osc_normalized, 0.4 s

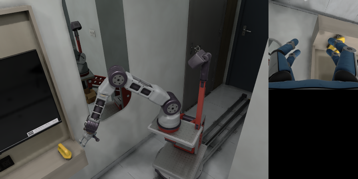R 632 -496 868, -5 -51 -86, 100 -1 -6, 82, tips 18 -49 147, 18 49 146, -18 49 147, -18 -49 147. Base. Camera 1257 446 1916, -69 -51 -52, -55 83 -8

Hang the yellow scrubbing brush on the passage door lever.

[0.419, -0.291, -0.038, 0.003, -0.029, -0.149, 0.07, 0.000, 0.072, 0.000, 0.000, -0.083, 0.000, 0.000, -0.079, 0.000, 0.000, 0.076, 0.000, 0.000, 0.000, 0.000]
